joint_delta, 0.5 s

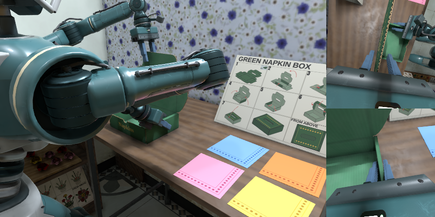R joints 95 21 -119 124 33 -89 112, 453 -78 35, 76 -10 -64, -1 -99 14, 17. L joints 104 23 -79 70 108 -98 -38, 528 76 263, -2 -28 -96, -100 0 2, 37. Torso joints 330. Base. Camera -129 -625 421, 67 64 -37, 69 -73 -1

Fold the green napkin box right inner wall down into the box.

R488488486490480491513497 L499500500499498501499463 T499 B500500500
